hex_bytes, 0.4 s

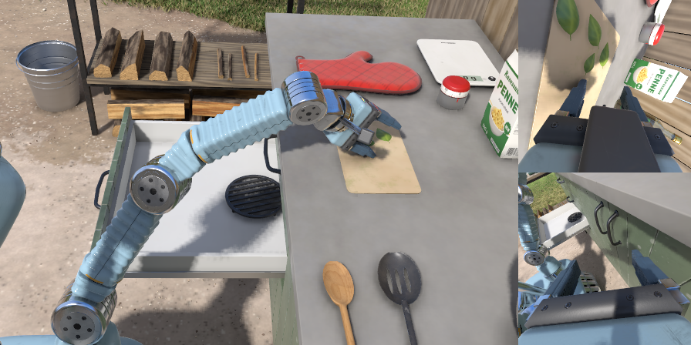R 29 768 182, 31 47 83, 92 7 -39, 94. L 280 661 863, 77 57 29, 53 -82 20, 65. Camera 1138, 4 66 75, 100 -6 0

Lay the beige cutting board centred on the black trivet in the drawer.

8008048038008008000009C86C26438008008004C2
